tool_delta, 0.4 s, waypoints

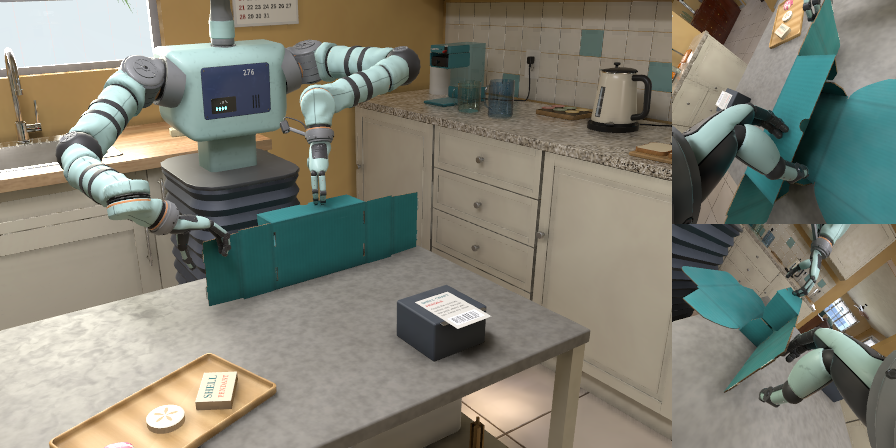R -267 482 1150, 20 97 13, 82 -24 52, 53, tips 13 7 105, 18 72 105, 3 72 105. L -56 431 1388, -4 97 23, -12 -23 96, 52, tips 12 -6 105, 18 -71 105, 4 -71 105. Base. Camera 605, -1 34 94, 100 3 0

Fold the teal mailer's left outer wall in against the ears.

R546501502504499499501t500500500i500500500m500500500 L498496514497499499512t500499500i502484498m498493502 B500500500
